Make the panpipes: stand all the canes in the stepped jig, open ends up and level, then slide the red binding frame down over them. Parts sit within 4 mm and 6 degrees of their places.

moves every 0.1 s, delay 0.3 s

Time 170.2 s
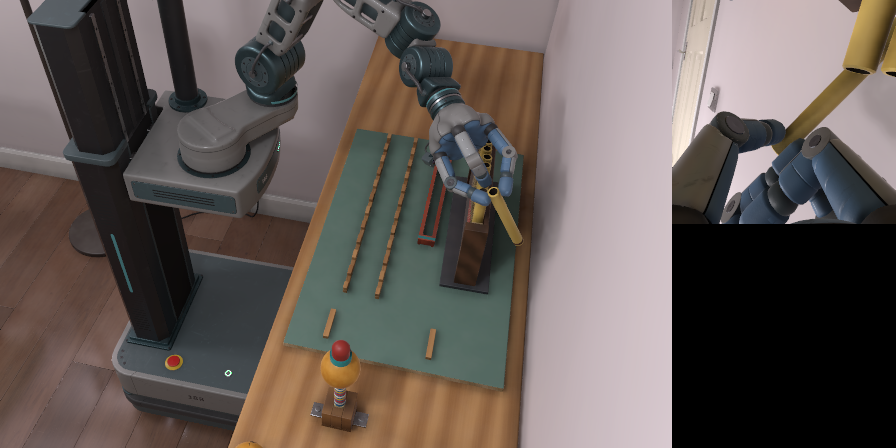C546 R560682448535525409586454521012t500488657i477500594m500520659r517500622e489642547

R513472554492492507500
R512471554493492505500
R511471554494492505500
R510473555494491505500
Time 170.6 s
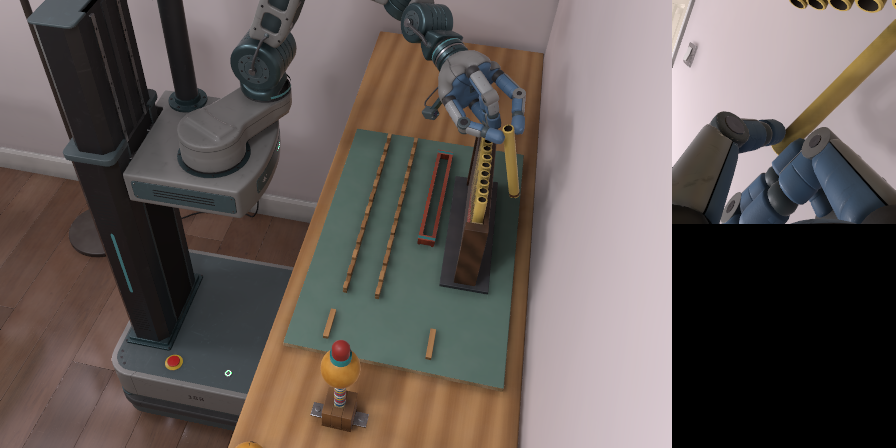C546 R567671471543519412588470536012t500488657i477500594m500520659r517500622e482640558

R507476555493491506500
R503482552493492508500e485500519
R499490545493493510500
R496498531494496510500
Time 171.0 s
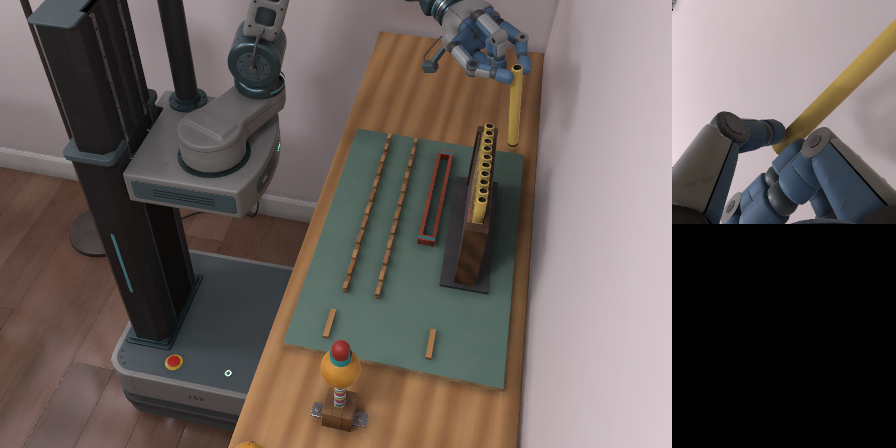C546 R571657498554514417584483551012t500488657i477500594m500520659r517500622e473638568

R497502517496498508500
R499503507498499505500
hold
hold
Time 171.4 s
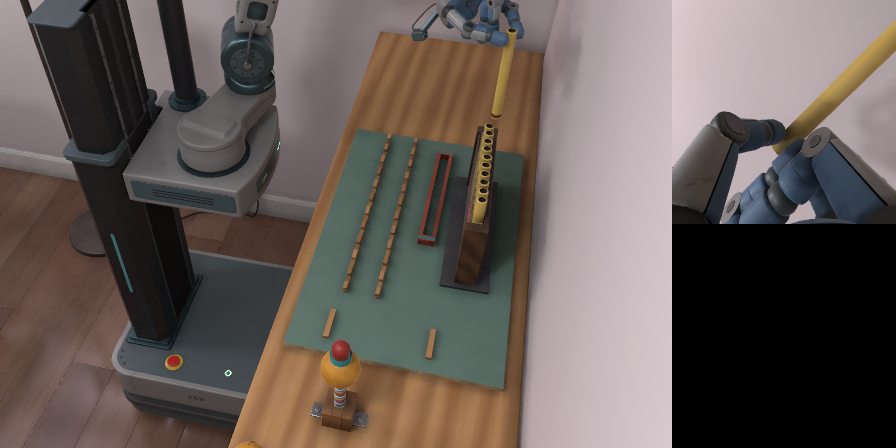C546 R571655511558514420582497558012t500488657i477500594m500520659r517500622e469638573

hold
hold
hold
R500508499500500499500
R500517499501500498500
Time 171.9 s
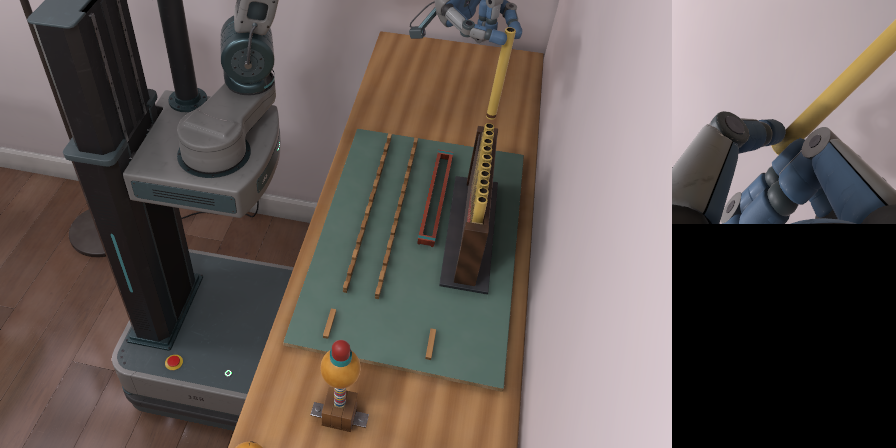C546 R570656513558515420581500558012t500488657i477500594m500520659r517500622e469638573

R500524500
R499527500
R499523500
R500519500
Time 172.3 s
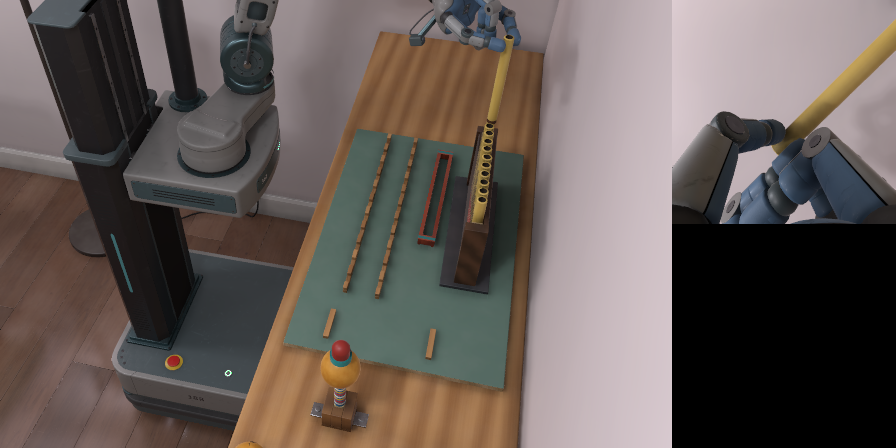C546 R570660512558515420581498558012t500488657i477500594m500520659r517500622e469638574

R500519500500503500500
R501523501500506500500
R502531502500510500500
R502537501500513500500
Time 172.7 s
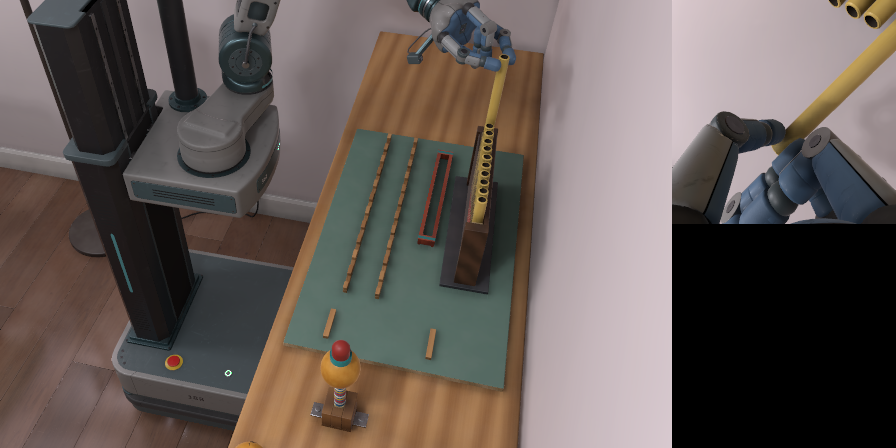C546 R570671512557515419582498557012t500488657i477500594m500520659r517500622e473640575

R502540501500514500500
R502541501500514500500
R502540501500512500500
R501537501500509500500
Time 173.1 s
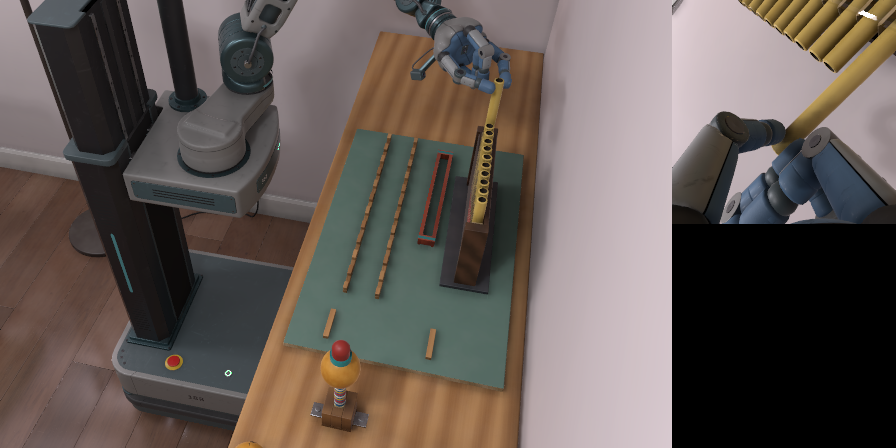C546 R570683513545515412589498545012t500488657i477500594m500520659r517500622e484645578

R500528500
R500518500
R500509499
hold
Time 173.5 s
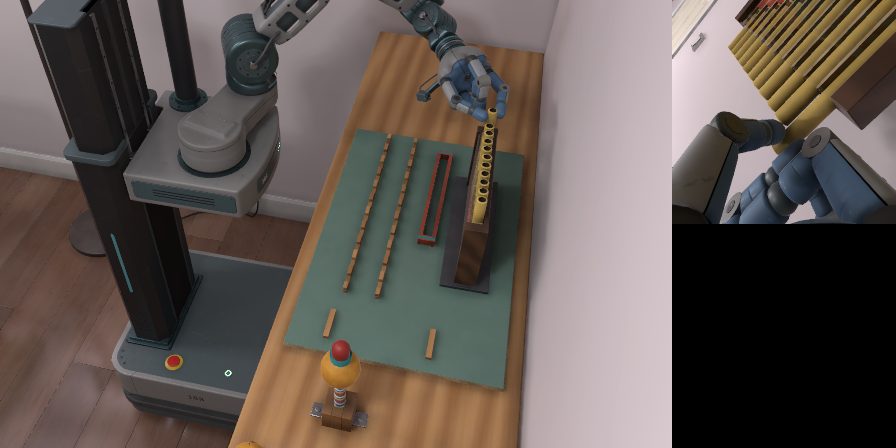C546 R571701513531514406595498531012t500488657i477500594m500520659r517500622e501658582

hold
hold
Rt500489499m500504500
Rt500489498m500506500
Rt500489497m500508500
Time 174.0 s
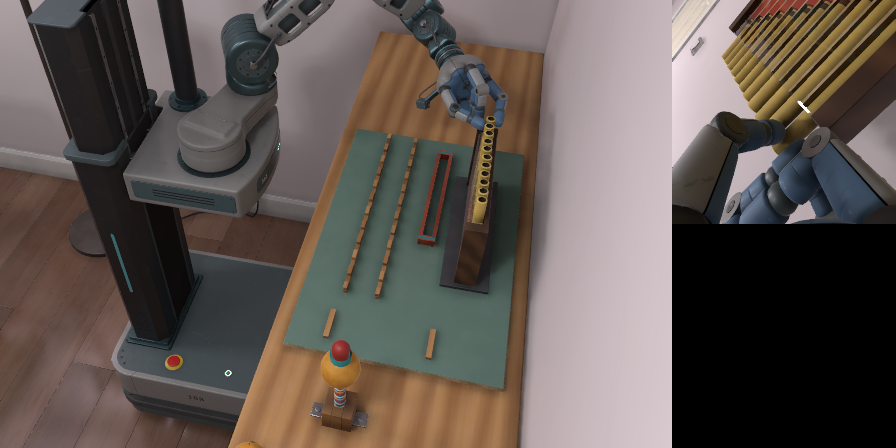C546 R571703513531515406595498531012t500488657i477500594m500520659r517500622e502660582

Rt500496500m500504500
Rt500502502m500500499
Rt500505502
hold
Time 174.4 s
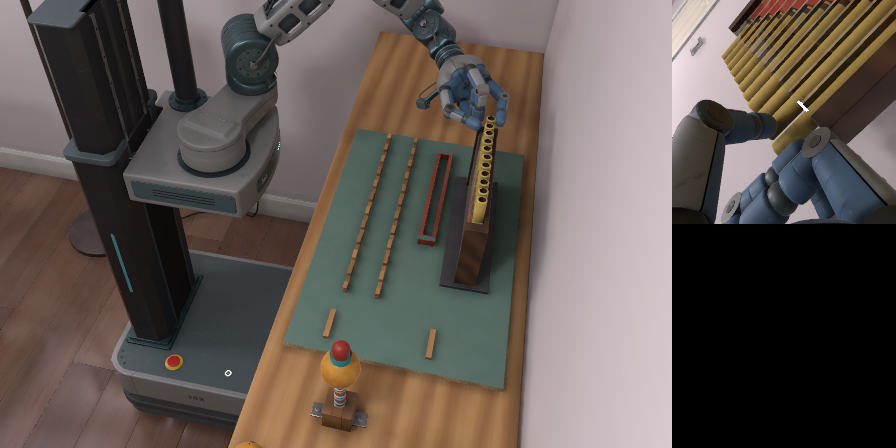C546 R571703513531515406595498531030t500477655i477500594m500526659r517500622e502659582

hold
hold
R499495501499499500500m500500499
R498490504499497500500e489495502
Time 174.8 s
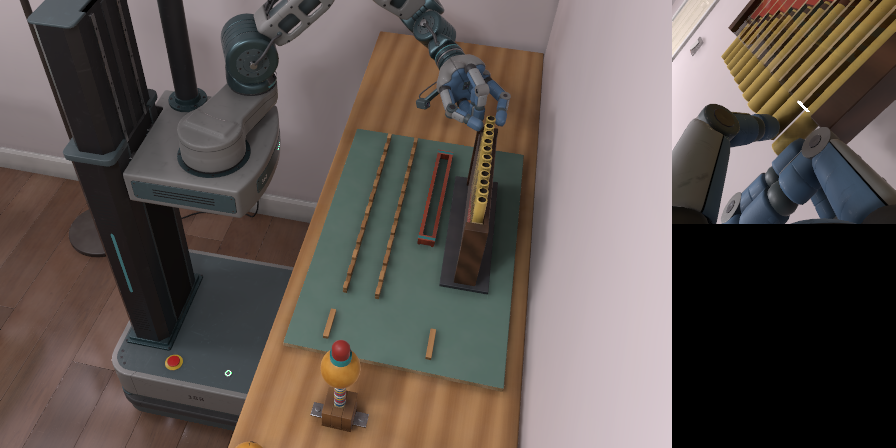C546 R571703513531515406595498531024t500482657i477500594m500524658r517500622e502659582

R494489512503495502500e477487504
R490491521507492506500t500500501
R487502526513490512500
R487515526519488518500
R488526520521486522500
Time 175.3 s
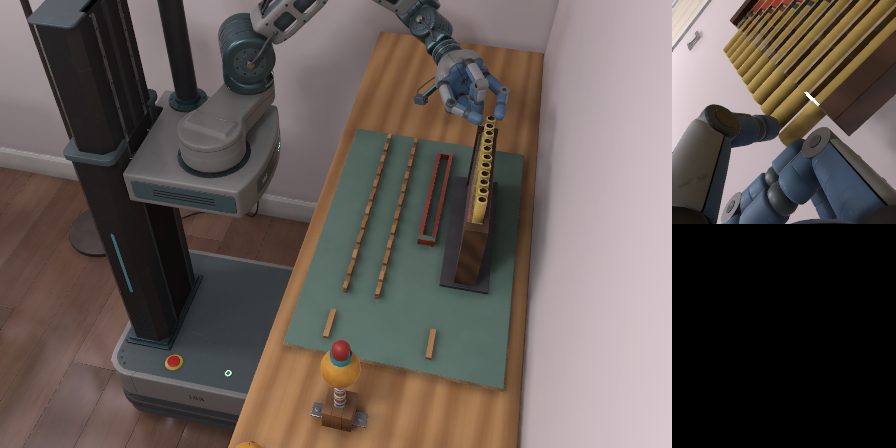C546 R570700515534516407594499535023t500482657i477500594m500524657r517500622e497657583

R490531513521485524500
R491533507520484524500
R491534503520483524500
R488533499519481523500
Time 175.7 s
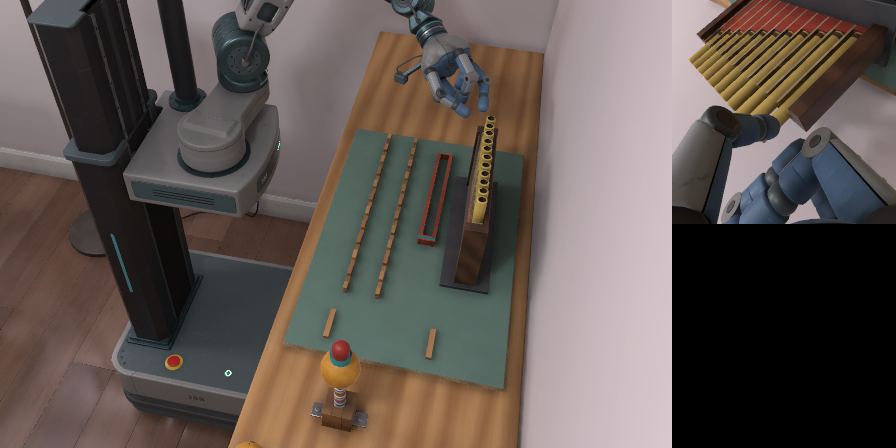C546 R565706526542545421585510551024t500482658i477500594m500524657r517500622e481645581

R488532497519480521500
R487531494519480519500
R487528492519479516500
R489523489518481512500
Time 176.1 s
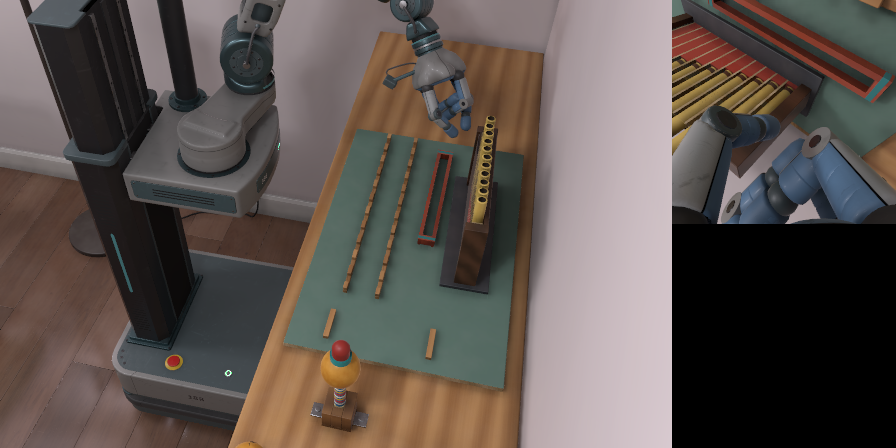C546 R560721529537577448564519574024t500482658i477500594m500524657r517500622e475640572

R492517487515484507500
R495512488511489504500
R498507491507493502500
R499503496504497501500
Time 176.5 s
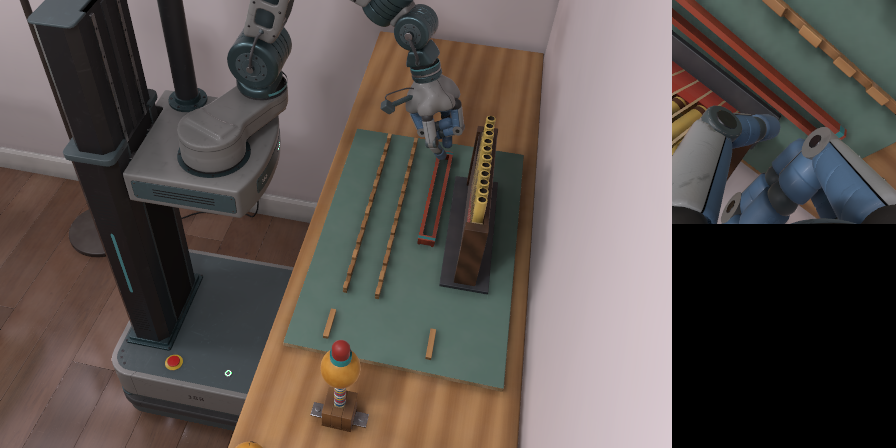C546 R555733527527594480536510593024t500482658i477500594m500524657r517500622e477638561

R500501498
hold
hold
hold
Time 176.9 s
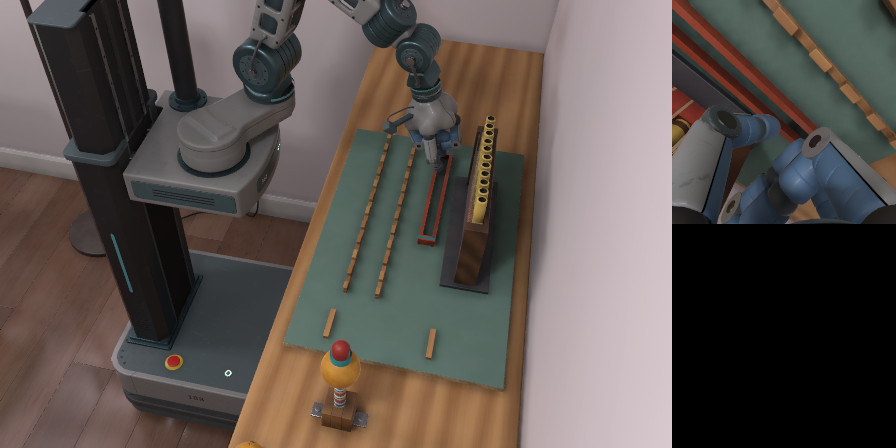C546 R553737524525597494524500597024t500482658i477500594m500524657r517500622e480638555

hold
Rt500488500m500509500
Rt500487499
Rt500486499m500509500
Rt500483500m500511500
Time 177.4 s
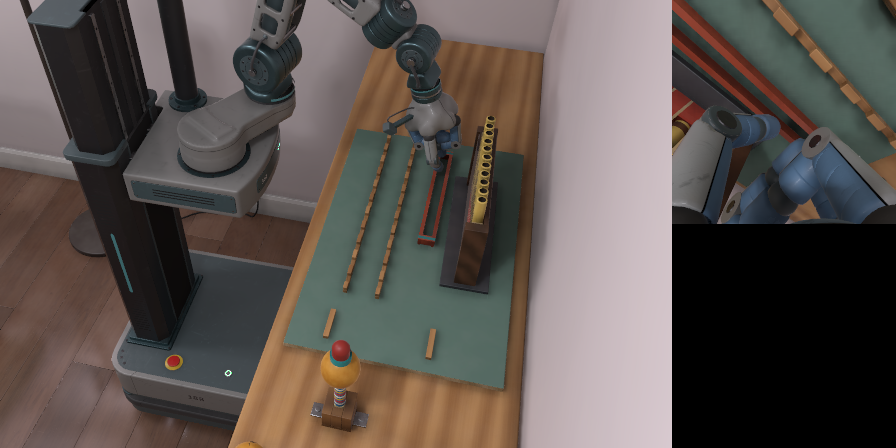C546 R553737524525597494524500597024t500482658i477500594m500524657r517500622e480638555

Rt500480500m500512500
Rt500483500m500512500
Rt500490500m500513500
hold
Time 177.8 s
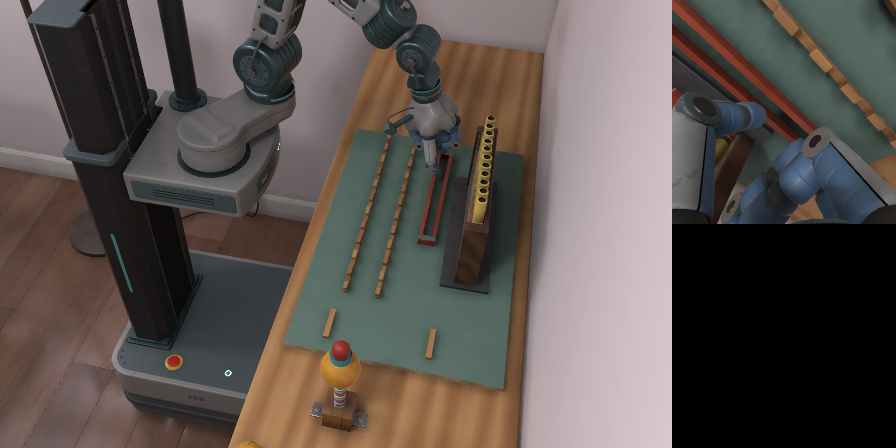C546 R553737524525597494524500597061t500458658i477500594m500538657r517500622e480638555

hold
hold
hold
R502506500
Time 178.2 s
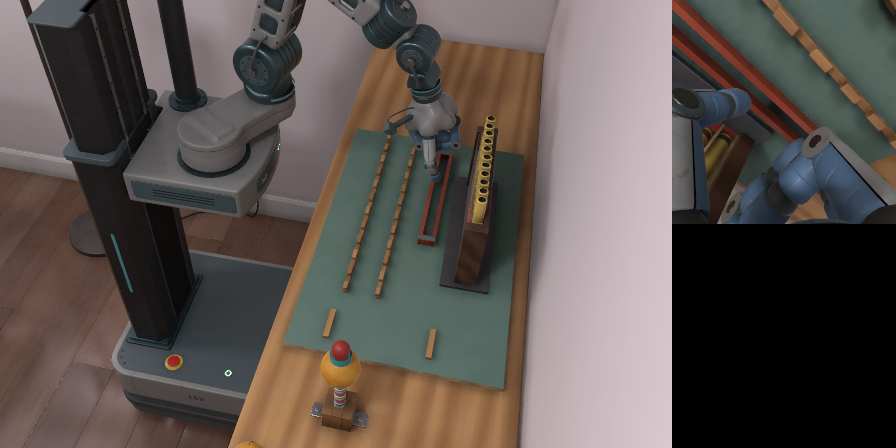C546 R553737524525597494524500597083t500449658i477500594m500550657r517500622e480638555

R504512499
R504515499
R503514499
R502512500
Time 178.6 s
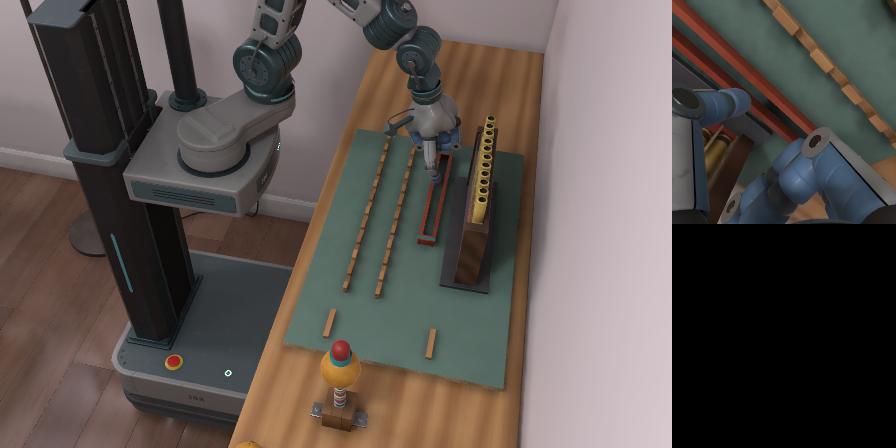C546 R554739524525597494524500597083t500449658i477500594m500551657r517500622e482639554

R501510500
R499506504
R498502509m500502500
R498500514
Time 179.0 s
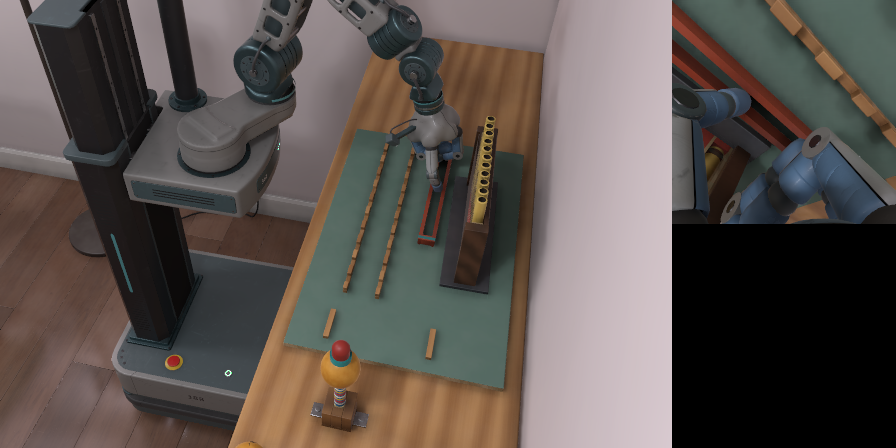C546 R555744524525597494524500597083t500449658i477500594m500551657r517500622e484640552

R498500516m500504501
R499500514m500504501
R499500511m500505501
R499500506
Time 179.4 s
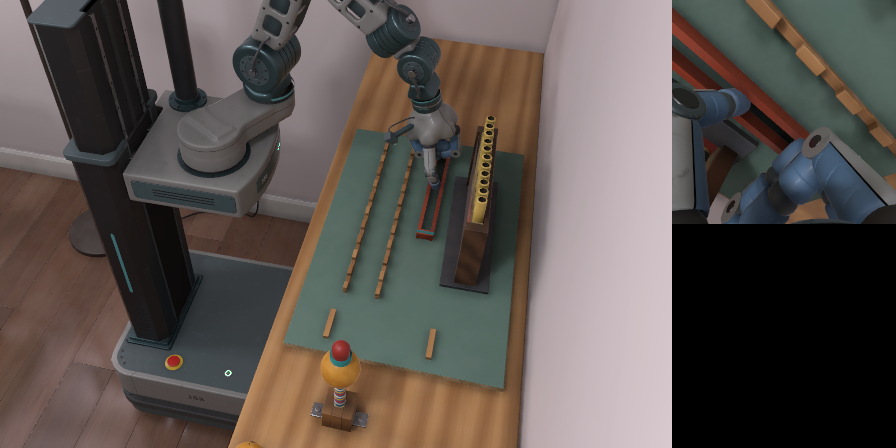C546 R554745528525597494524500597083t500449658i477500594m500551657r517500622e484640555

R499499503m500502500
R500495501m500500499
R500489500m500497499
R497483500
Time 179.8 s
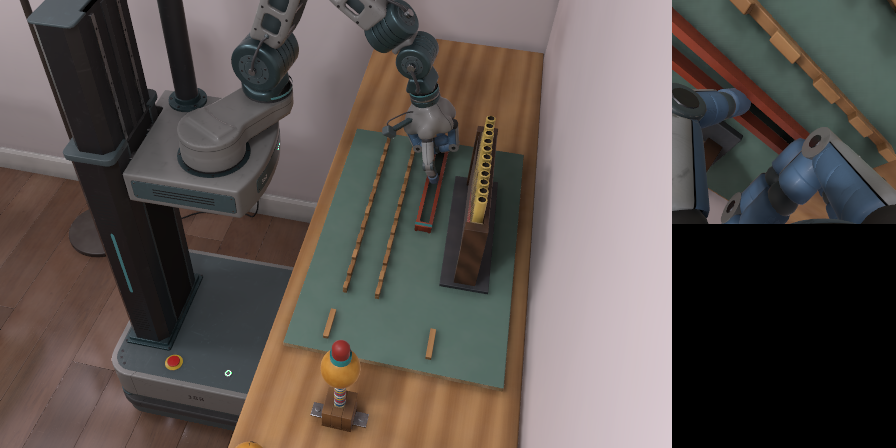C546 R554745532525597494524500597087t500449658i477500594m500554658r517500622e483640556

R494480501
R493482501
R495487501
R498493501
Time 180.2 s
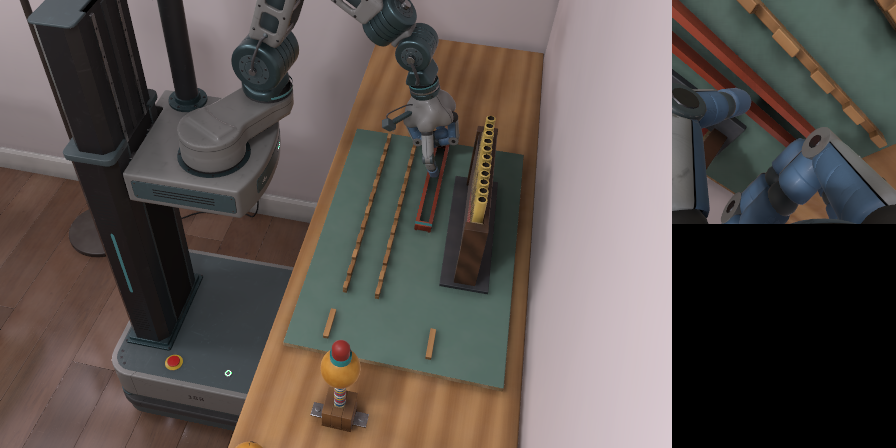C546 R553738532525597494524500597084t500449658i477500594m500552657r517500622e478638558

hold
R500500500
hold
hold
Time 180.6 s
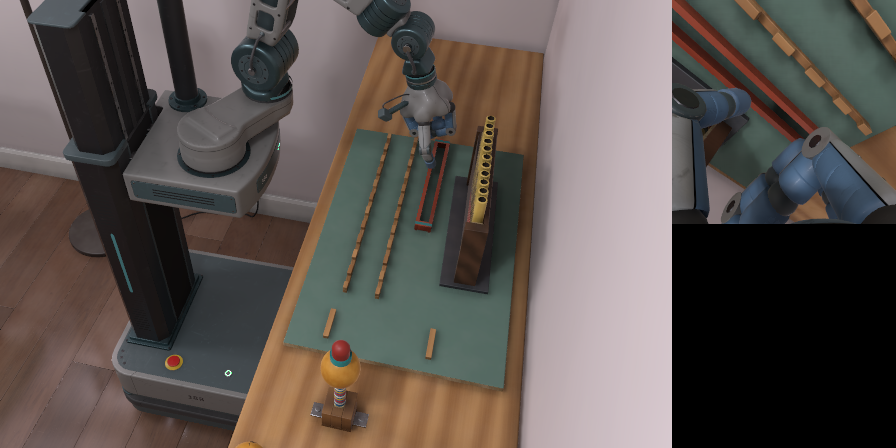C546 R551735532525597494524500597084t500449658i477500594m500552657r517500622e476637559

R500498498499497501500t500512500i533500552m500488501r470500526
R501496496499493503500i562500563m500488500r444500535
R502492493498487505500t500507500m500493500e507503498
R502489489497482507500t500504500i544500538m500495500
R502484486497475509500i524500510
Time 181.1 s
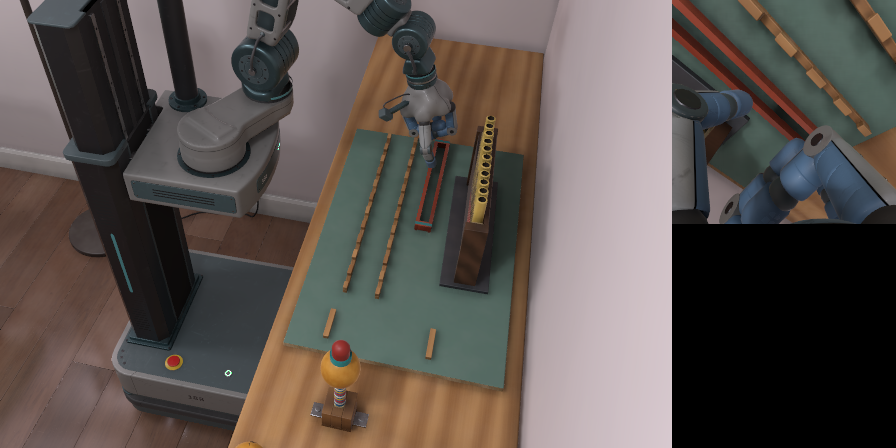C546 R551734532524597494521501598074t500454658i480500605m500547658r506500636e476637559

R503481482498470511500
R502479481499468512500
R500480483500469511500
R500484486501476508500
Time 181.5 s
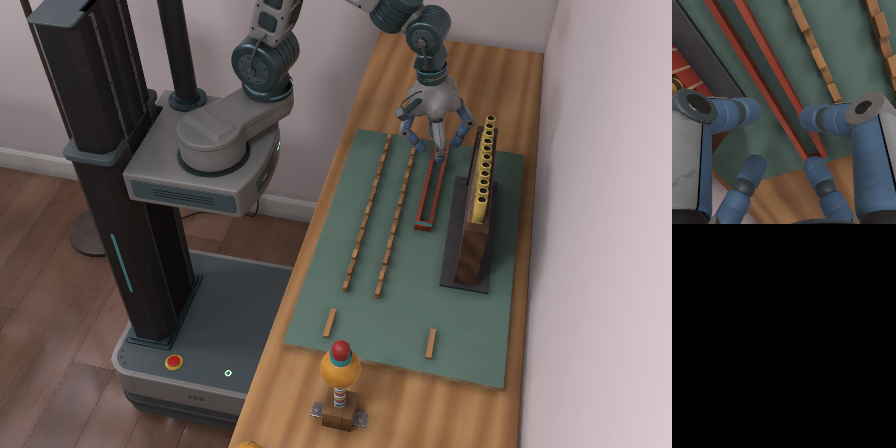C546 R552729527515599496491506599061t500461658i534500656m500540658r462500657e479638557

R500491489502485506500
R500502494501493503500
R500514498
R500526500
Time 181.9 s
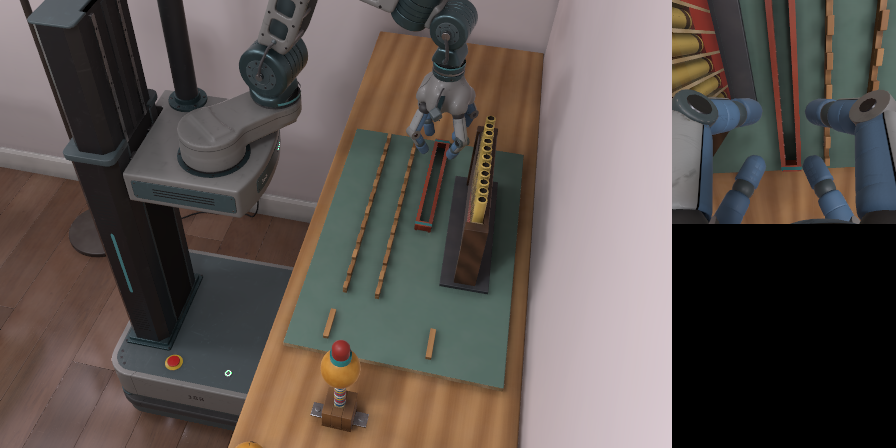C546 R552721520502600499453501588059t500461658i539500658m500539658r462500657e486639550

R499533500500500500500
R500529500
R500518500
R500508501
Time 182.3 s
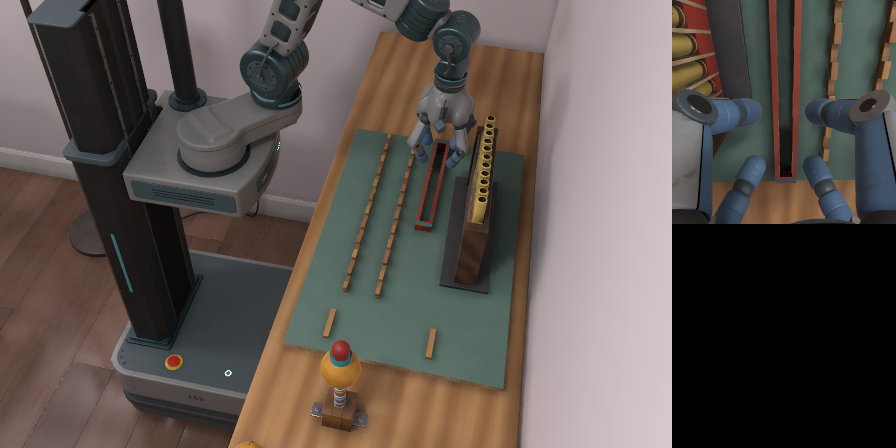C546 R552731519500600500449500586059t500461658i539500658m500539658r462500657e490641548

R500503500
hold
hold
hold
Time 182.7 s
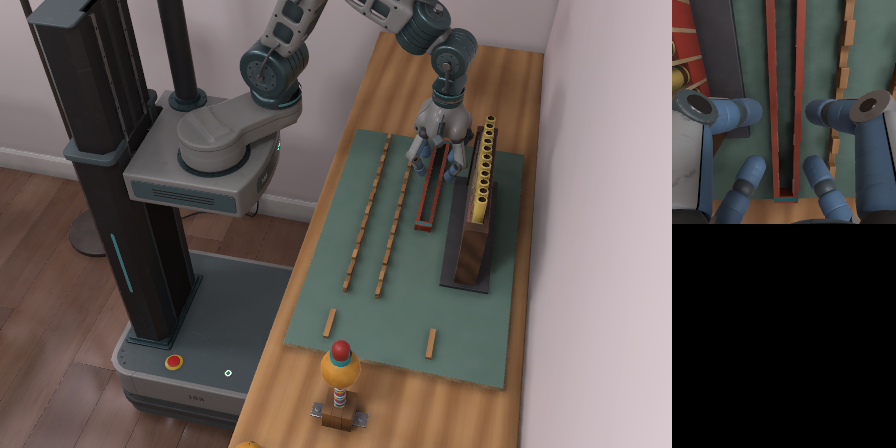C546 R552736520500600500449500586059t500461658i539500658m500539658r462500657e492641547

R500505500
R500510500
R499514500
R499514500
R500512500
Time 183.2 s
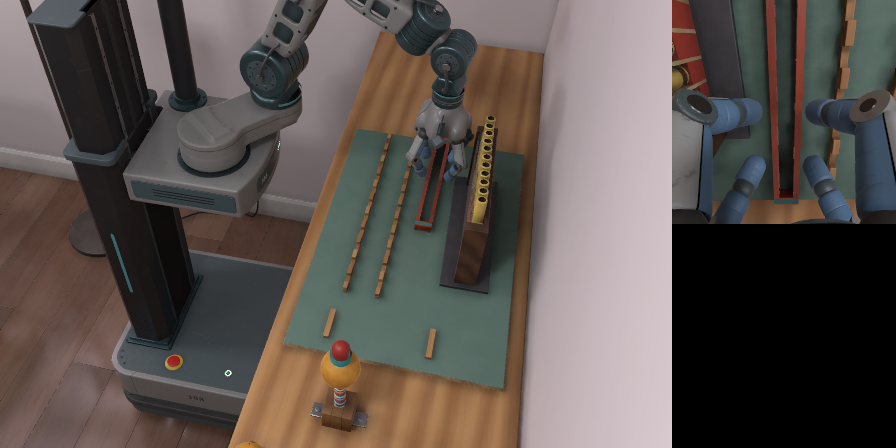C546 R552736520500600500449500586059t500461658i539500658m500539658r462500657e492642547

R500510500
R500509500
R500508500
R500505500
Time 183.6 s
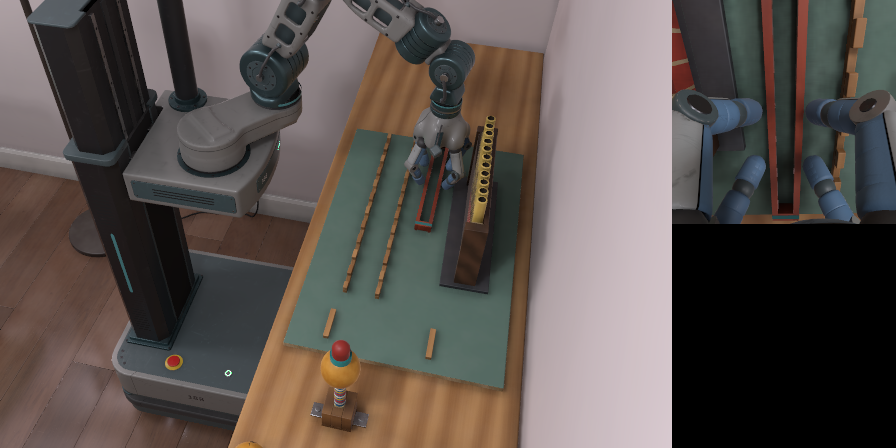C546 R551742520500600500449500586059t500461658i539500658m500539658r462500657e494643546

R500502500
hold
hold
Rt500506500i496500500m500495500r506500500
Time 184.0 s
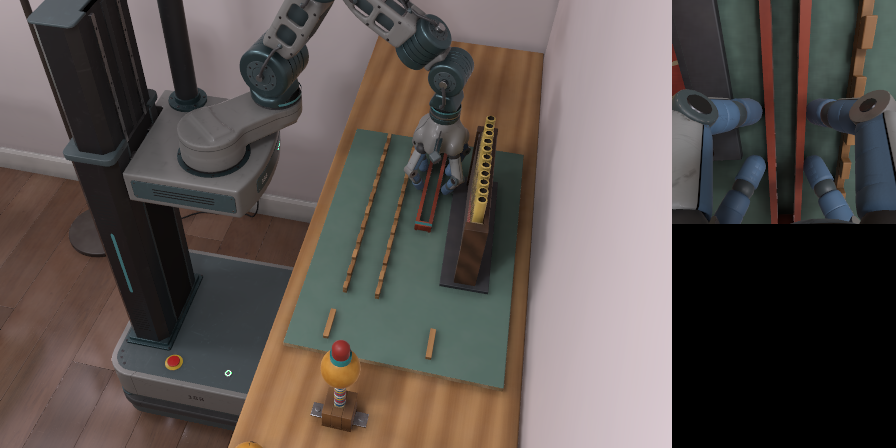C546 R552745520500600500449500586059t500461658i539500658m500539658r462500657e495643545

hold
Rm500496500
Rt500503500
Rt500504499i497500499m500496499r504500500
Rt500506499i496500499m500495499r505500500
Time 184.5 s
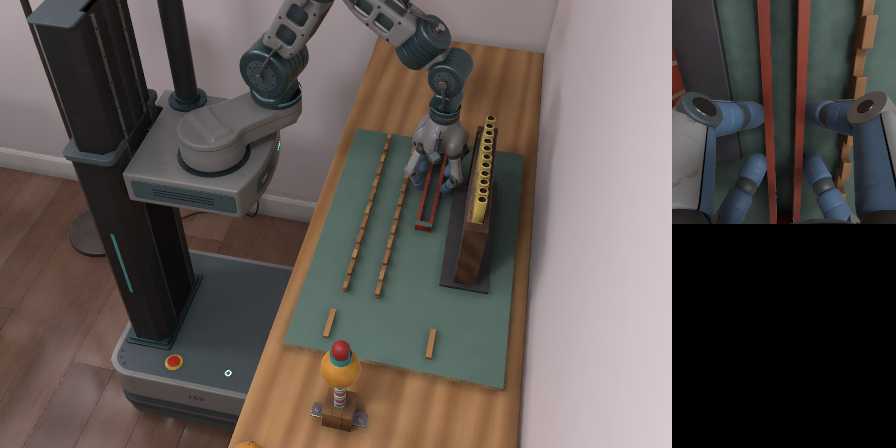C546 R551745520500600500449500586052t500465658i536500658m500536658r465500657e495643545

Rt500506498i494500498m500494498r507500500
Rt500506498i493500498m500493497
Ri492500498m500492497r507500499
Ri491500498m500491497r506500497
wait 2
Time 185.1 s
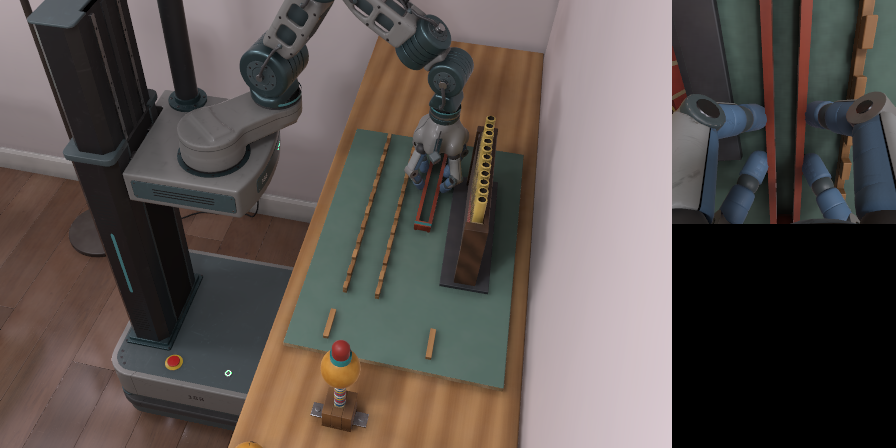C546 R552745520500600500449500586049t500468658i536500658m500536658r468500659e495643545

R500495500
R500488500500499500500
R500476500
R500464499500500500500
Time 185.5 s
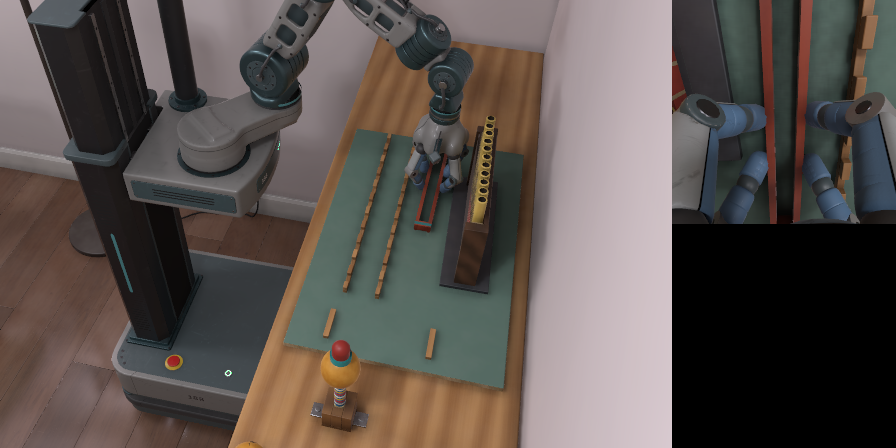C546 R551745520500600500449500586048t500468657i535500658m500535657r468500658e495643546

R498452497500501500500e484494507
R497444494500502499500
R496441487500502497500
R497441478500501496500
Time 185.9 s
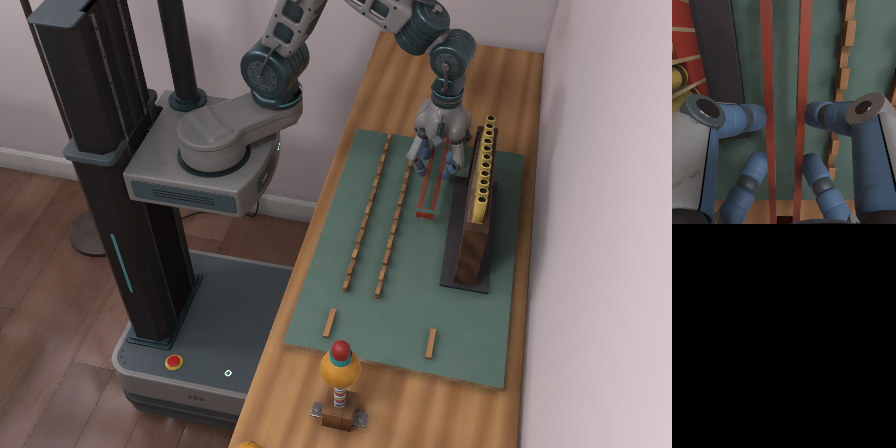C546 R551733519500600500449500586048t500468657i535500658m500535657r468500658e491641547

R504444469499499493500
R513448464497496491500
R521455458496495490500
R525464454497496491500
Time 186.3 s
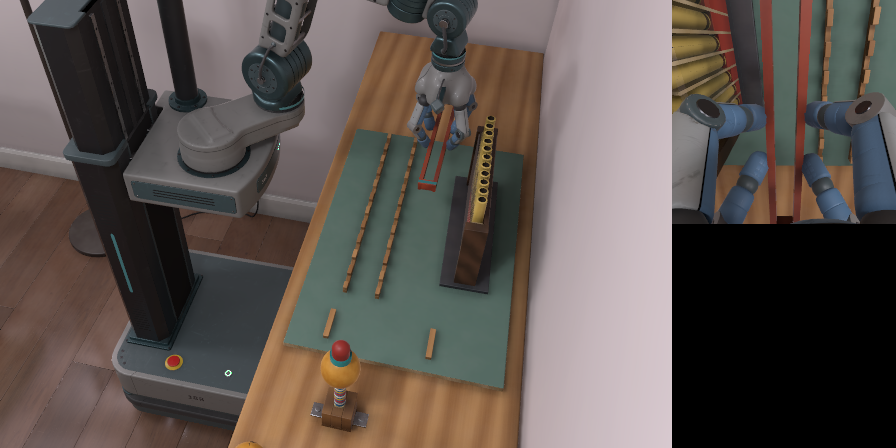C546 R551709513506600499450504587048t500468657i535500658m500535657r468500658e484638548

R527479454499499492500
R526494459500501493500
R517505475
R507508491
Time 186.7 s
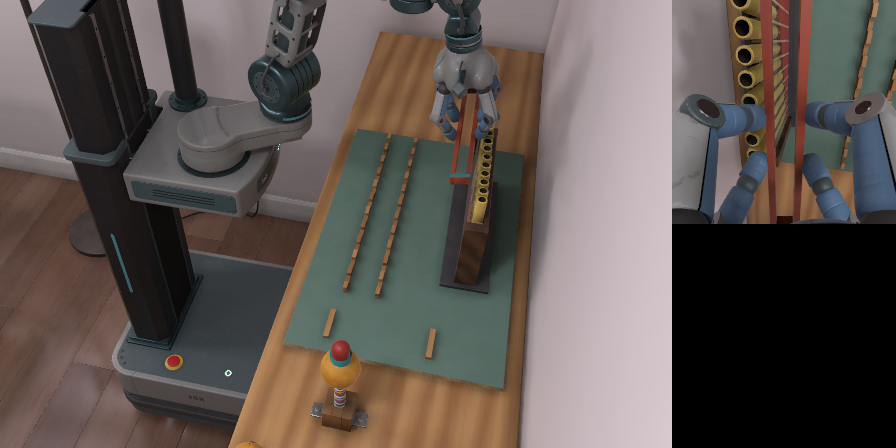C546 R561690493520598495447515583048t500468657i535500658m500535657r468500658e489639532

R501505499
R500502500
hold
hold
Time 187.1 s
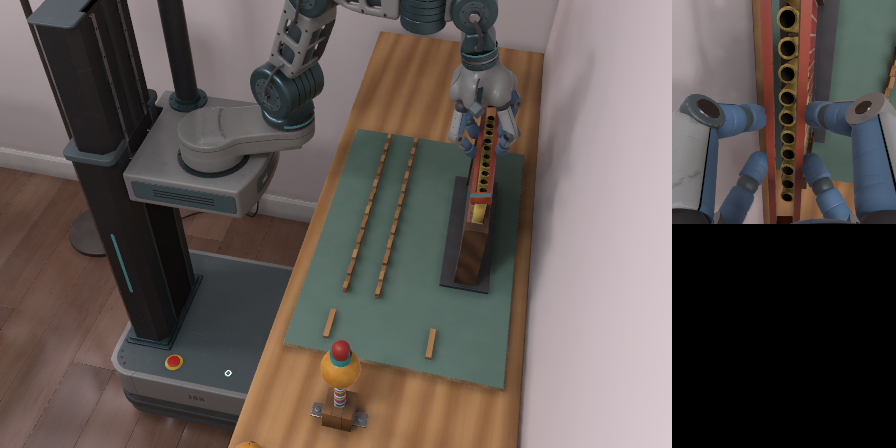C546 R566692487523597495448517584048t500468657i535500658m500535657r468500658e492640526

hold
R499501500
R499503500499500499500
R498504501498499498500
R499504501
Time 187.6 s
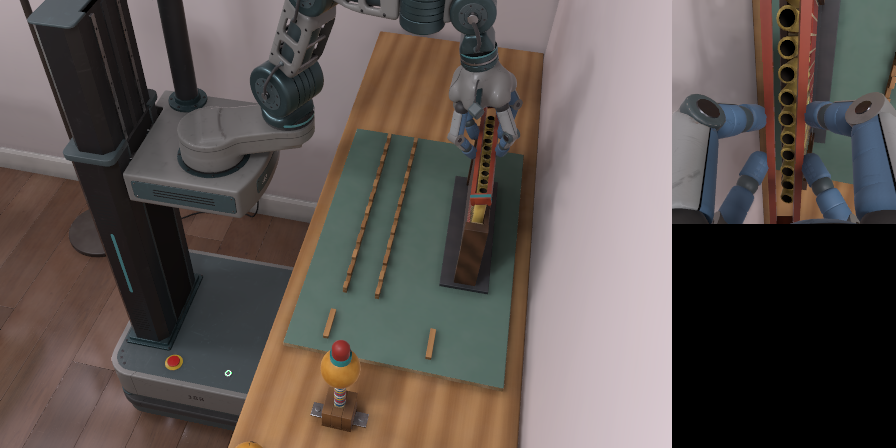C546 R566693487523597495448517584048t500468657i535500658m500535657r468500658e492640527

R499504500499500500500
R500503499
R500502500
R500502500
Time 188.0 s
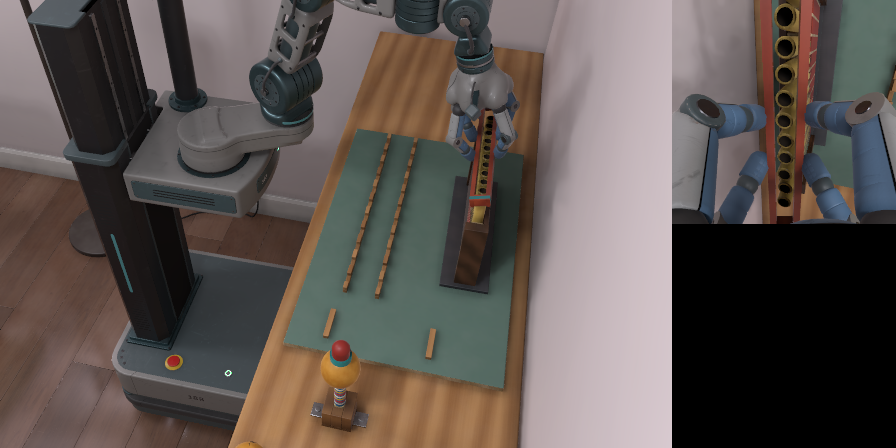C546 R565694487525597494448519583048t500468657i535500658m500535657r468500658e490640530

R501502499
R502502500500500501500
R502501500501500503500
R503501500501500505500
